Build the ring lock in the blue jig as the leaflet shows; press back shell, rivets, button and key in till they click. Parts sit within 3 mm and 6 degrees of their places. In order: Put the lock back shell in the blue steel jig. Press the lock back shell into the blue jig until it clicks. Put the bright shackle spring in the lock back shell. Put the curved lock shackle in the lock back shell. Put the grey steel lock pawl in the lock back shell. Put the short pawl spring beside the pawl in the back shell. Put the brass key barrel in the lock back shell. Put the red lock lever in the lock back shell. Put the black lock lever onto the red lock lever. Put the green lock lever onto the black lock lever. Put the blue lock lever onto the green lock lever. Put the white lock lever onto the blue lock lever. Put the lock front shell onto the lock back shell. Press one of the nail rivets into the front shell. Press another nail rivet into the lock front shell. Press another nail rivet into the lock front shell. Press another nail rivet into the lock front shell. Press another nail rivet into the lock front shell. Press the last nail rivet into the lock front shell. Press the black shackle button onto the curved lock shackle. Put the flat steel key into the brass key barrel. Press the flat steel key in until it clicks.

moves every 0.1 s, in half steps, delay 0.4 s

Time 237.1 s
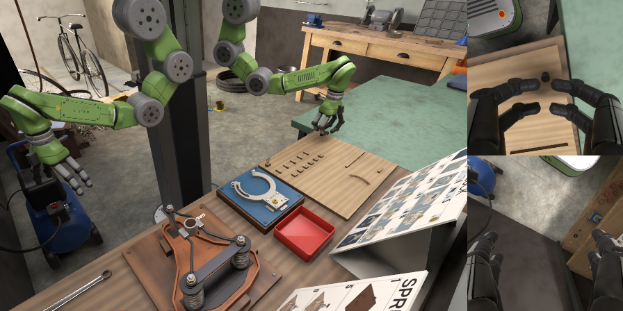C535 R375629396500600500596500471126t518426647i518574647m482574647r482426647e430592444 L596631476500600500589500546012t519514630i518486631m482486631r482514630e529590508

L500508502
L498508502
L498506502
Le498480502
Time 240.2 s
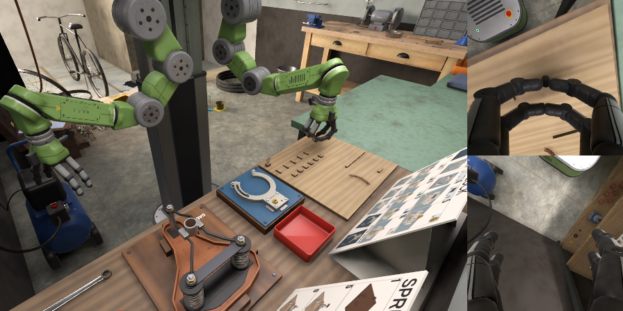C535 R375629396500600500596500471126t518426647i518574647m482574647r482426647e430592444 L580628456500600501595499530006t519512631i518489631m482494629r482506629e525588504

L427490421500528500500
L427490421500530502500
L427488419498530502500
L427488421498530502500
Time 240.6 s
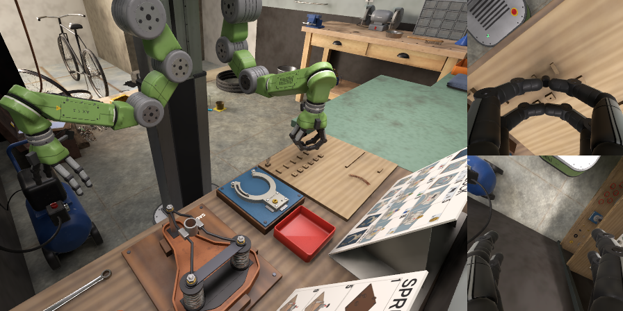C535 R375629396500600500596500471126t518426647i518574647m482574647r482426647e430592444 L564626438500600500599500511006t519512631i518489631m482494629r482506629e522586499

L427490421498530502500
L427490421498528502500
L427488421498526502500
L427488421498526502500
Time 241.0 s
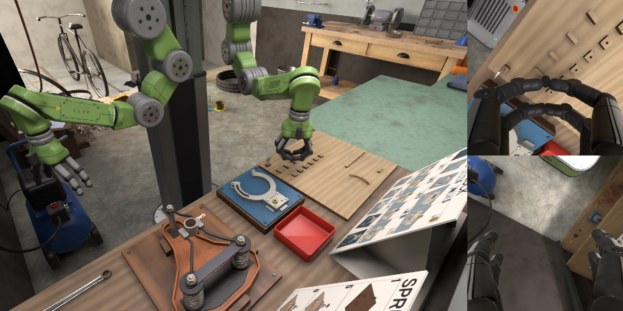C535 R375629396500600501596500471126t518426647i518574647m482574647r482426647e430592444 L548624420501600501599499488006t519512631i518489631m482494629r482506629e521583490

L427488421498526502500
L428488424498524502500
L430488426496522501500
L436492433496518501500
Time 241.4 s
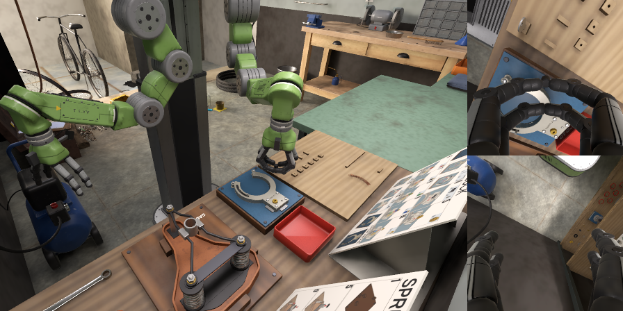C535 R375629396500600501596500471126t518426647i518574647m482574647r482426647e430592444 L532622402500600501595500468006t519512631i518489631m482494629r482506629e518580477

L446498444498514502500
L464510460498510502500
L479518475496506501500
L490512490
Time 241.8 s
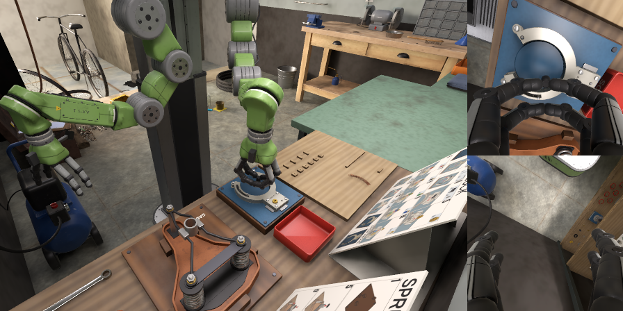C535 R375629396500600501596500471126t518426647i518574647m482574647r482426647e430592444 L516620386500600501587500451006t519512631i518489631m482494629r482506629e512574462

hold
L502498502498500500500
hold
L501500504
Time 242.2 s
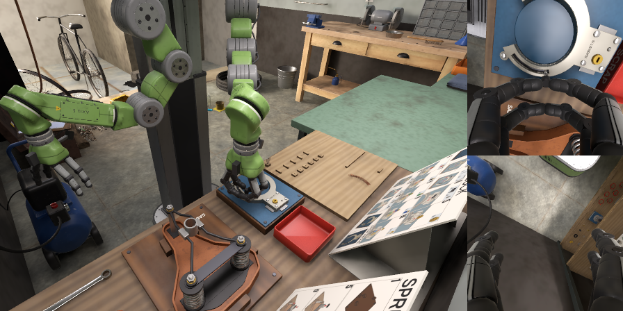C535 R375629396500600501596500471126t518426647i518574647m482574647r482426647e430592444 L508623377500600501584501446006t519512631i518489631m482494629r482506629e508570454

L506500509
L511500515
L507500514
L503502507
L500504502
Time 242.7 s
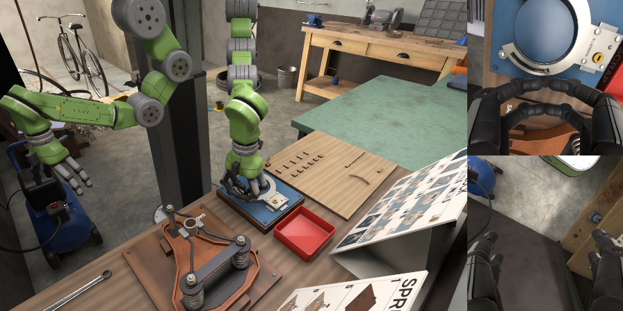C535 R375629396500600501596500471126t518426647i518574647m482574647r482426647e430592444 L508623378500600500584500446006t519512631i518489631m482494629r482506629e509571455

L500504502
L500504502
L500504502
L499504504
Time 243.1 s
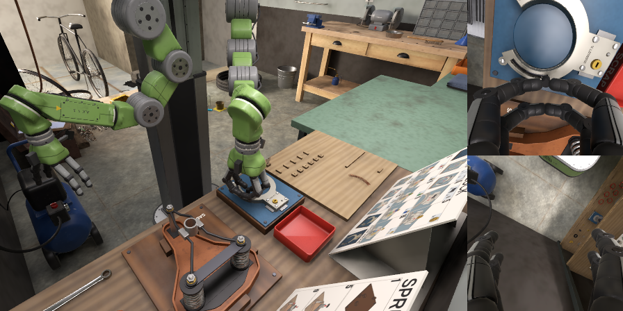C535 R375629396500600500596500471126t518426647i518574647m482574647r482426647e430592444 L510624379500600500584500446006t519512631i518489631m482494629r482506629e509572456

L501506504
hold
hold
hold
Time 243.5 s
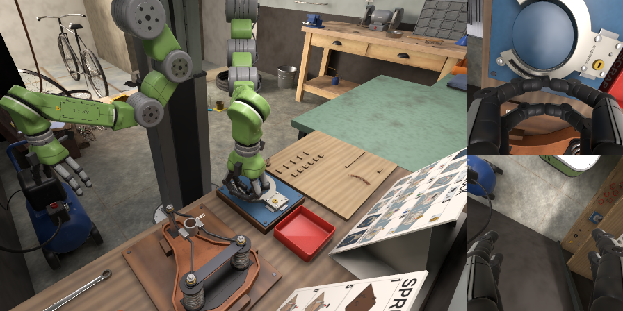C535 R375629396500600501596500471126t518426647i518574647m482574647r482426647e430592444 L509625379500600500584500446006t519512631i518489631m482494629r482506629e509572456

hold
hold
hold
hold
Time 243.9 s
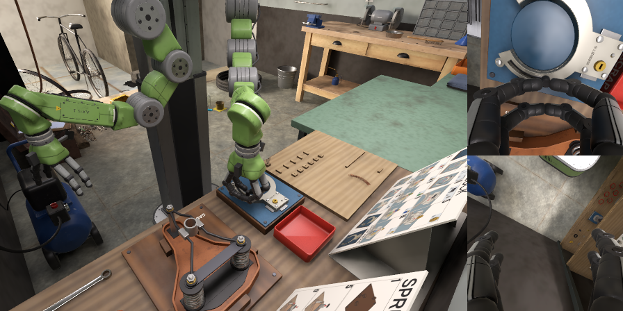C535 R375629396500600501596500471126t518426647i518574647m482574647r482426647e430592444 L510626379500600500584500446006t519512631i518489631m482494629r482506629e509573456

L499498504
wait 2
L502502502
L502506502
L499508504
L499510504
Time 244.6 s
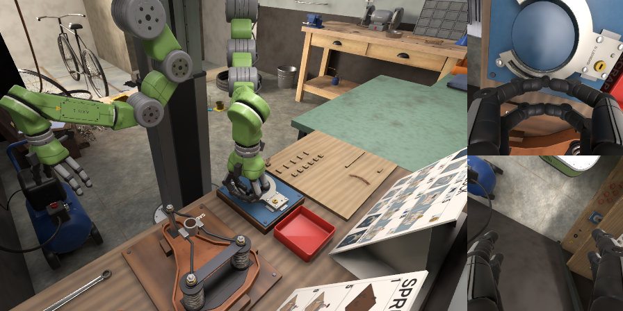C535 R375629396500600501596500471126t518426647i518574647m482574647r482426647e430592444 L509626379500600500584500446006t519512631i518489631m482494629r482506629e509573456

L501514504
L501516504
L501516504i500510496
hold
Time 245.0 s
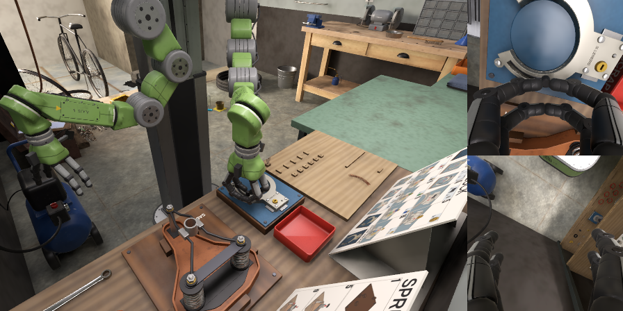C535 R375629396500600501596500471126t518426647i518574647m482574647r482426647e430592444 L510627379500600500584500446006t519512631i518489631m482494629r482506629e509573456

L499510504
L499504504
L501500504
L501496504
hold
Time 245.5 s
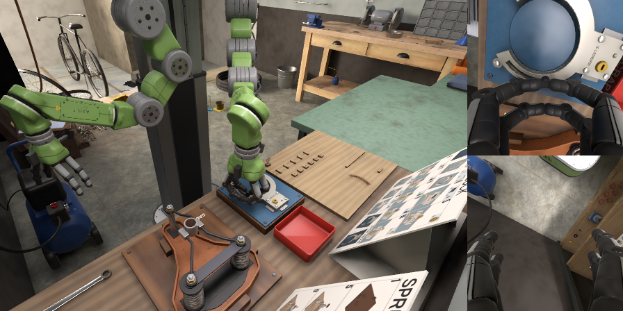C535 R375629396500600500596500471126t518426647i518574647m482574647r482426647e430592444 L510627379500600500584499446007t519511630i518488630m482494629r482506629e509573456

hold
Lt500495497i500508497m500505498r500496498
Lt500498499i500503499m500502499r500498499
Lt500501500i500499500m500499500r500501500
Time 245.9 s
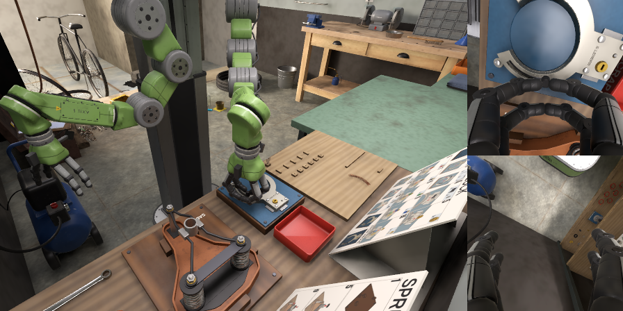C535 R375629396500600501596500471126t518426647i518574647m482574647r482426647e430592444 L510627379500600500584500446006t519511631i518489631m482494629r482506629e509573456

Li500498500
Lt500502500i500497500m500498500r500502500
Lt500504500i500496500m500495500r500505500
Lt500503500i500498500m500494501r500506501
Lt500501499i500499499m500494501
Lr500503501
hold
